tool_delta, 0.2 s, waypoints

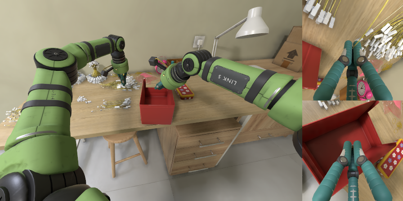R 33 280 469, -42 69 59, 0 -65 76, 6. L -161 350 627, -2 98 18, -94 -8 33, 4. Camera 1196, 0 61 79, 100 0 0

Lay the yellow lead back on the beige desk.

R490481520500500500494 L501499504500500500496
